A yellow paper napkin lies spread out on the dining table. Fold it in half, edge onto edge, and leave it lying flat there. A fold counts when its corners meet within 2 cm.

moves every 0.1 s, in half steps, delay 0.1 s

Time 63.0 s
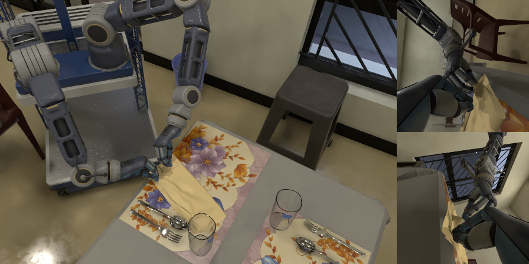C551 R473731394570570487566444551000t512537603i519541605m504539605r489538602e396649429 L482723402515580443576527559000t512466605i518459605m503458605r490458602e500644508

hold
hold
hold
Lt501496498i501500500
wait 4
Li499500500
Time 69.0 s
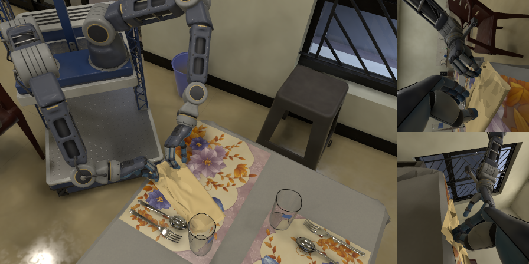C551 R473731394570570487566444551000t512537603i519541605m504539605r489538602e396650429 L492720398522582447573522564028t513481605i518441606m503439606r489439603e501645510

L528486399506484487500e453478391
L527494397506484487500r500499500
Rt502512496 L528500399506484487500
L526512407507484489500
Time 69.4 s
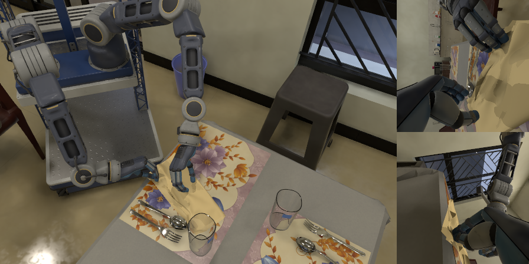C551 R473731394570570487566444551000t512537603i519541605m504539605r489538602e397650429 L499718377535582454567512573032t513483604i518439606m503438605r490438602e491639487

L521518419505486490500
Rt502512495i498491496m500495498 L516526446502490492500
L512534469501494495500
Rt502512495 L507532489
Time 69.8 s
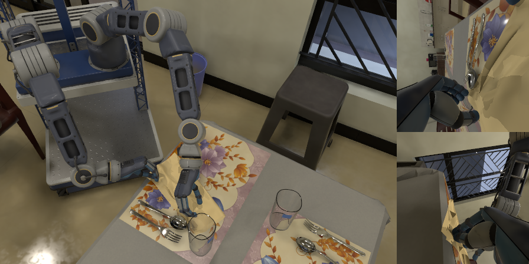C551 R473731394570570487566444551000t512538603i519541605m503538605r489538602e397650429 L504723362544581461561506579032t513483604i518439606m503438605r490438602e481644468

Ri497491496 L502528499
L499520503
L498514501
L498506501
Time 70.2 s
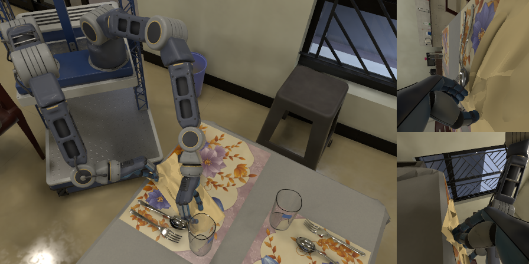C551 R473731394570570487566444551000t511538603i519541605m502538605r489538602e396650429 L505729361544581461561505579032t513483604i518439606m503438605r490438602e482649466

hold
Ri498490496
hold
hold
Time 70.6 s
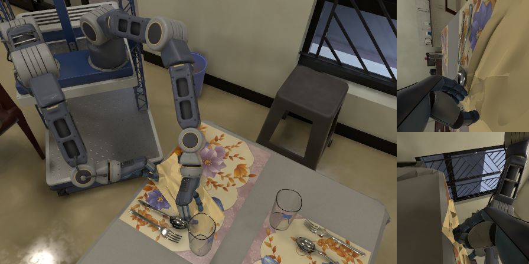C551 R473731394570570487566444551000t511538603i519541605m502538605r489538602e397650429 L505730361544581461560505580032t513483604i518439606m503438605r490438602e482650465

hold
hold
hold
hold
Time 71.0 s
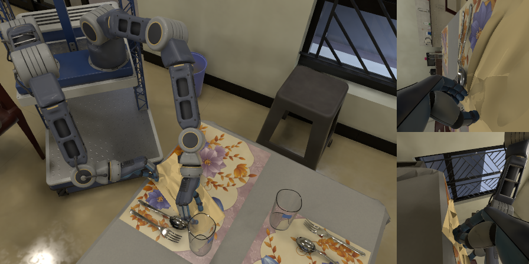C551 R473731394570570487566444551000t511538603i518540605m502538605r489538602e397650429 L505730361544581461560505580032t513483604i518439606m503438605r490438602e482650466

hold
hold
hold
L504498502498500501500t500504500i500495500m500496500r500496500
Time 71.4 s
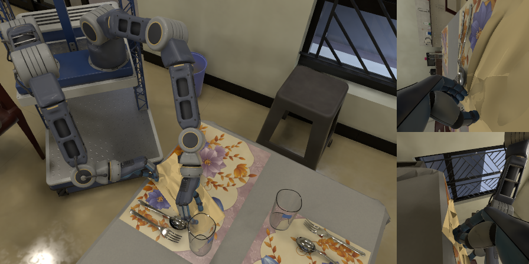C551 R473731394570570487566444551000t511538603i518540605m502538605r489538602e397650429 L505730361544581461560505580032t513483604i518439606m503438605r490438602e482650466

L508500502t500516500i500483500m500484500r500486500
L508500502t500518500i500482500m500482500r500484500
L505498501r500486500
L507496500
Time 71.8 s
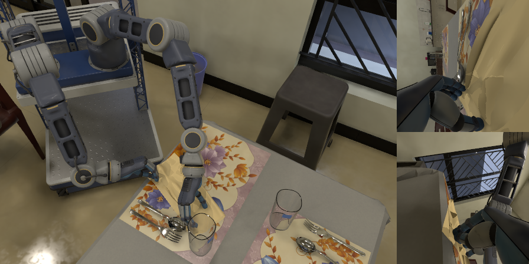C551 R473731394570570487566444551000t511538603i518540605m502538605r489538602e396650429 L506730361544581461560506579063t513498605i518422606m503422606r489424603e483651466

L507498500502500499500
L506498499
L507496500
L505498501
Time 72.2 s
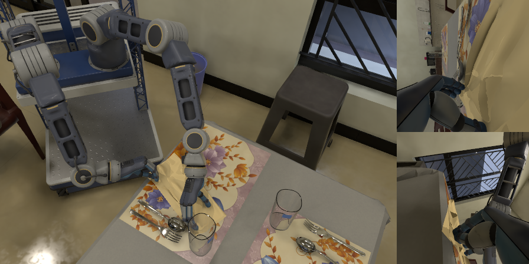C551 R473731394570570487566444551000t511538603i518540605m502538605r489538602e396650429 L508730361544581461560505580070t513502604i518420606m503419605r489419603e482651465

L505498501
L505498501502500499500
L505498501
L503496501
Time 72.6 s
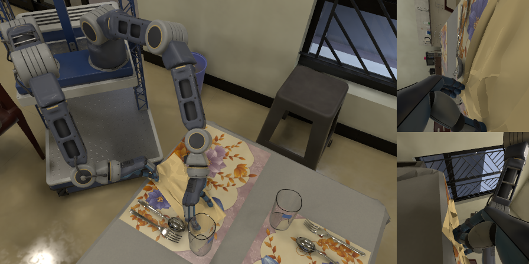C551 R473731394570570487566444551000t511538603i518540605m502538605r489538602e396650429 L510730361545581462560504580070t513502604i518420606m503419605r489419603e482651465

L503498501
hold
hold
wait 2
R498486501t503509496i498494497m501498498r500502500 L499488503
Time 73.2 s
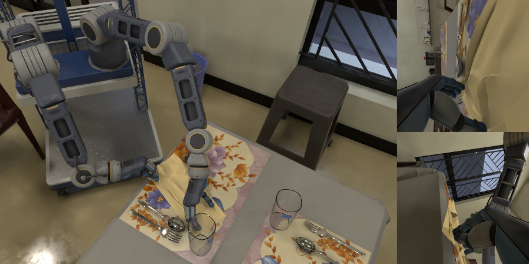C551 R473731394570570487566444551000t511538603i518540605m502538605r489538602e397650429 L510730361545581462560504580070t513502604i518420606m503419605r489419603e482652464

R499474503t502496500i499505501m500508501r500507501 L500476504
R498462504498500504500t502482501i501517501m500520500r500521501 L501462509
R494454506495500508500t502478501i501522500m500522500 L500450516
R487444510492500510500i500518500m501515500r501513499 L499438533
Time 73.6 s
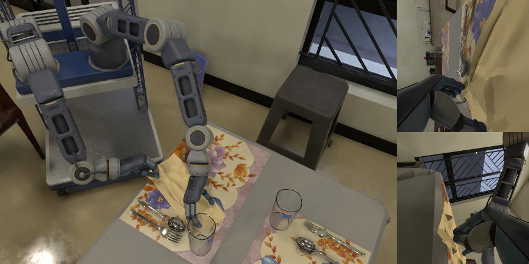C551 R472727394569571487566445551000t512533604i518545606m502546606r489547603e396646431 L510726361545581462560504580070t513502604i518420606m503419605r489419603e481648465

R480440517489500513500t500491500i499510499m501508500r501509499 L497432549
R471440522489500516500 L499434564e501430556
R466444525490500515500r500503500 L498440574e502432564
R465454528491500512500 L496452579e506442571
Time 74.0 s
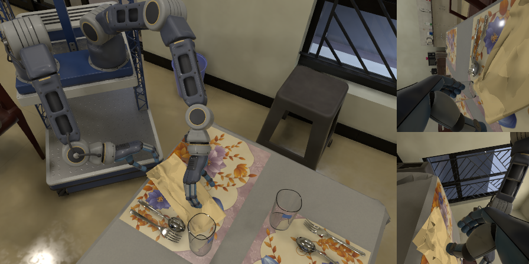C551 R468715397562576481571455555034t513516604i518563605m503562606r490563602e394631438 L510713371545581462560504580070t513502604i518420606m503419605r489419603e481635475

R467464527491500512500 L495464578e506452569
R472474519494500509500 L493476562
R479484515496498505500 L494484544
L496492524
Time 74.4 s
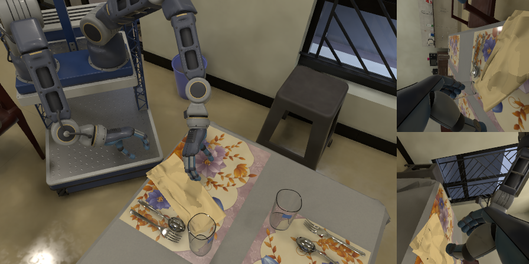C551 R461707402556580476574465557035t513515604i517563605m503563606r490563602e391620446 L509705386545581462560504580070t513502604i518420606m503419605r489419603e482624489

R498496504500500500500
R498498501
hold
R500500500 L498500497
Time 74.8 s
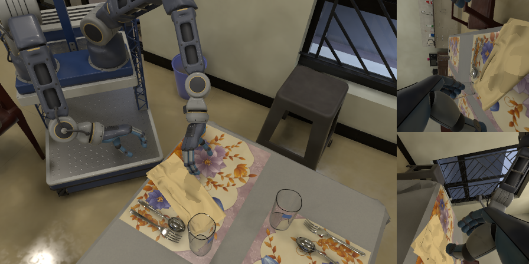C551 R460707403555580476574466557035t513515604i517563605m503563606r490563602e390619447 L509704389545581462560504580070t513502604i518420606m503419605r489419603e482623492

R514508492502500496500 L493508481505494497500
R528518485506500491500 L487520463510486494500
R536526478507500489500 L483526449514482492500
R539528476509500488500 L483530445513480490500
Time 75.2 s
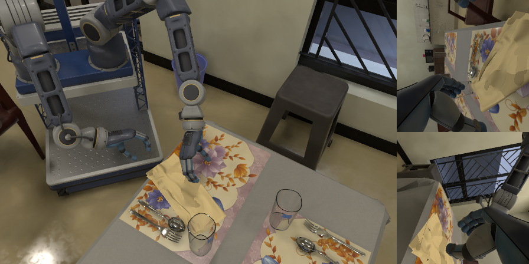C551 R464709400558578479573461556035t513515604i517563605m503563606r490563602e392622444 L507707384549582469555498583070t513502604i518420606m503419605r489419603e478623485

R541532475509500488500 L482534443513478490500
R544534476509500488500 L482540443514478492500
R540538478507500489500 L483542445512482493500
R533540480505500492500 L487548454508488493500
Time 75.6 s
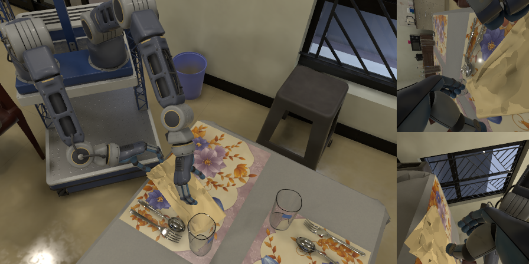C551 R474717395565574484569451553035t513515604i517563605m503563606r490563602e396635436 L504716372557581486542487590070t513502604i518420606m503419605r489419603e461626463

R525540487 L491548470504494495500
R518538491 L496544486
R510530497 L499532494
R500520500 L501522497
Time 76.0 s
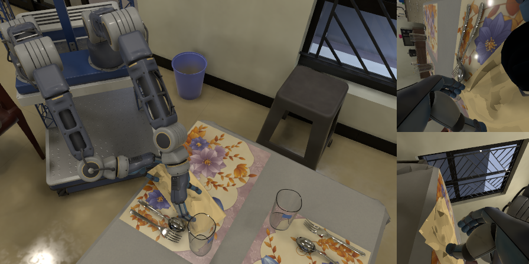C551 R479726392567573486568449553035t513515604i517563605m503563606r490563602e399646432 L503726366560580490537483591070t513502604i518420606m503419605r489419603e454635452

R496508505 L505510497
R495502508 L509504495
R496500512 L509500492
R492500514r500501500 L509498492
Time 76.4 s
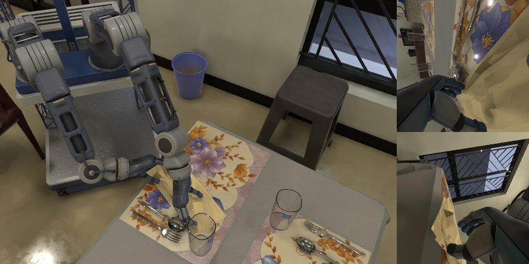C551 R478728393567573485568449553034t511516604i517563605m503563606r490563602e399648431 L504728364559580490538483591070t513502604i518420606m503419605r489419603e455639450

R490500515 L512498493
R492500514 L512498493i500500499
R494498513t503498500 L509498495
R493498511t503498501 L509498495
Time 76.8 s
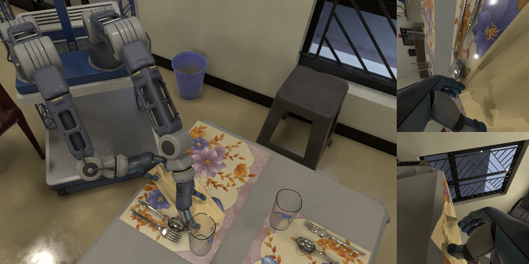C551 R477728396567573485568449553034t511516604i517563605m503563606r490564602e399646432 L507728362559580490538483591070t513502604i518420605m503419605r489419603e455641449

R495498508t503498501 L505498497i500499500
R498498504
L501498502
hold
R499500503t502499500
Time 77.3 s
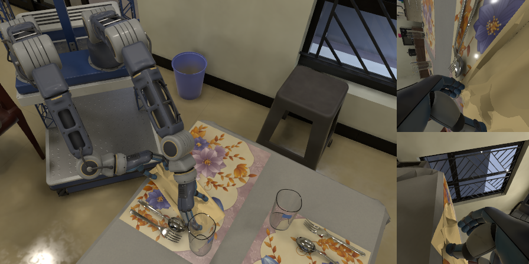C551 R476728397567573485568449553035t513515605i517563605m503563606r490564602e399645432 L508728362560580490538483591070t513502604i518419605m503419605r489419603e456643448

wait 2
R499498503
hold
R499496503t502499500 L498496501i500500501
R498486501 L499488503
R498474501 L500476507
R495460503t500500499 L499458514
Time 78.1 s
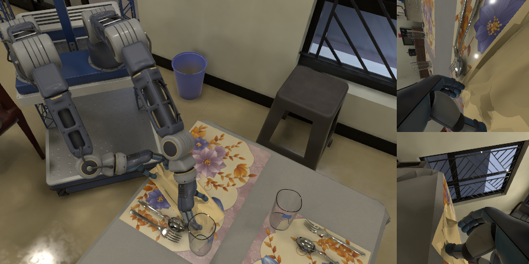C551 R476727397567573485568449553035t514515605i517563605m503563606r490564602e398644433 L508727362560580490538483591071t513502604i518419606m503419605r489419603e456642449

R490450506t499501500 L498444524i500500499
R480442514496500505500t498501500e491446528 L497434542
R470440520492500510500e492432540 L496432559
R463440527491500512500 L496434575
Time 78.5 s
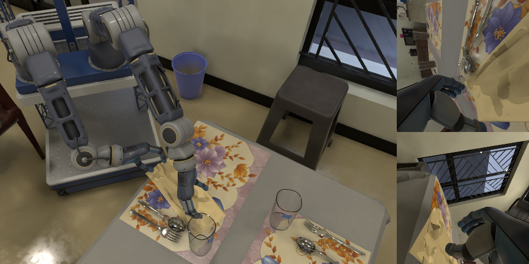C551 R474717398566574484569450553035t513515605i517563605m503563606r490564602e397636436 L508717367560580490538483591070t513502604i518419605m503419605r489419603e454632454

R457446529489500513500 L497442584e500426566
R453456531489500513500 L496454586
R455466527493500511500 L496466579
R464476522495500508500 L495478561
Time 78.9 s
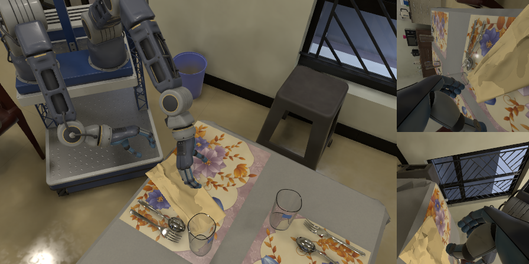C551 R465706404558578478573461556035t512516605i517563605m503563606r490564602e392621446 L507705384560580490538483591070t513502604i518419605m503419605r489419603e454616468

R476486514496500505500 L494488541
R488494507 L496494521
L500496507
hold
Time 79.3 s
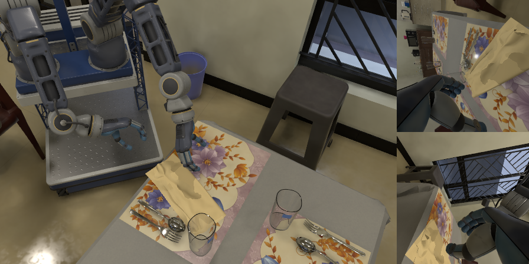C551 R459703407555580476574466557035t512516605i517563605m503563606r490564602e389615450 L506702393560580490538483591070t513502604i518419605m503419605r489419603e456611477

hold
hold
hold
hold
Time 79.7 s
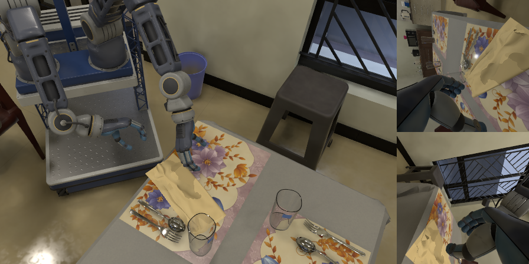C551 R459703407555580476574466557035t512516605i517563605m503563606r490564602e389615450 L506702393560580490538483591070t513502604i518419605m503419605r489419603e456611477

hold
hold
hold
hold
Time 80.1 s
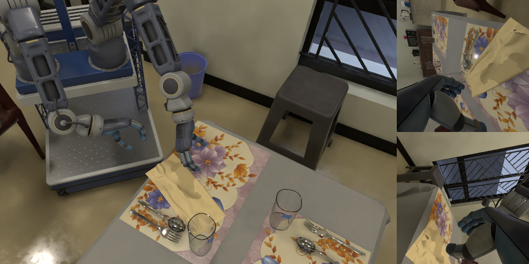C551 R459703407555580476574466557035t512516605i517563605m503563606r490564602e390615450 L506702393560580490538483591070t513502604i518419605m503419605r489419603e456611476

done
